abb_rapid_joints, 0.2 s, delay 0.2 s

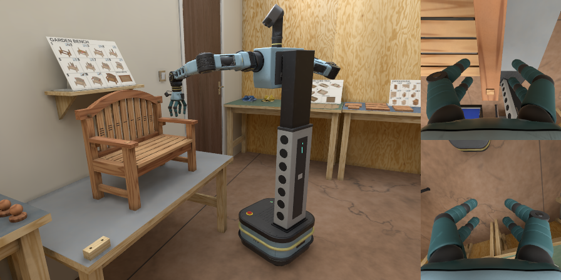R joints -61 50 85 134 89 -115 5, 216 -470 496, 0 0 -100, 100 -1 0, 44, tips 19 -30 131, 19 30 131, -19 30 131, -19 -30 131. L joints 72 91 -85 97 89 -77 119, 393 507 368, 1 0 -100, 39 -92 0, 68, tips 18 42 131, 19 -42 131, -19 -42 131, -19 42 131. Torso joints 794. Base. Camera -1005 1375 648, 75 -60 -27, -63 -78 -3
T_ROB_R: MoveAbsJ [-61.0,50.3,85.1,133.9,89.0,-115.2,5.1], vmax, fine, tool0;
T_ROB_R: g_MoveTo 44.0;
T_ROB_R: Set_thumb [18.9,-29.7,130.6];
T_ROB_R: Set_index [18.6,30.5,131.0];
T_ROB_R: Set_middle [-18.6,29.9,131.0];
T_ROB_R: Set_ring [-18.6,-30.0,130.9];
T_ROB_L: MoveAbsJ [72.3,91.1,-85.4,97.2,88.6,-76.5,119.1], vmax, fine, tool0;
T_ROB_L: g_MoveTo 68.4;
T_ROB_L: Set_thumb [18.2,42.4,130.6];
T_ROB_L: Set_index [18.6,-42.2,131.2];
T_ROB_L: Set_middle [-18.6,-42.1,131.1];
T_ROB_L: Set_ring [-18.6,41.7,130.8];
Set_torso [794.4];
Set_base [0.0,0.0,0.0];

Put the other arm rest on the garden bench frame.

T_ROB_R: g_MoveTo 44.1;
T_ROB_R: Set_thumb [18.9,-29.8,130.6];
T_ROB_R: Set_middle [-18.6,29.8,131.0];
T_ROB_R: Set_ring [-18.6,-29.4,130.9];
T_ROB_L: MoveAbsJ [76.4,104.1,-78.1,114.0,92.3,-87.6,123.0], vmax, fine, tool0;
T_ROB_L: g_MoveTo 69.0;
T_ROB_L: Set_thumb [18.3,43.0,130.5];
T_ROB_L: Set_index [18.6,-42.6,131.2];
T_ROB_L: Set_middle [-18.6,-42.5,131.1];
T_ROB_L: Set_ring [-18.6,41.9,130.8];
Set_base [0.1,-0.1,0.0];
